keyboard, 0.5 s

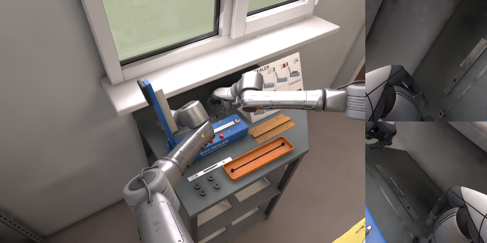R 116 751 748, -5 100 4, -79 -7 61, 9, tips 17 33 122, 18 69 124, 7 47 80, -11 43 71. L -104 750 631, -36 92 -12, 46 7 -88, 8, tips 17 -33 122, 18 -69 124, 7 -47 79, -11 -43 71. Base. Camera 1506, -4 73 68, 100 5 0

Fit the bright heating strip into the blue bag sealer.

R> f4 L> f4 x1
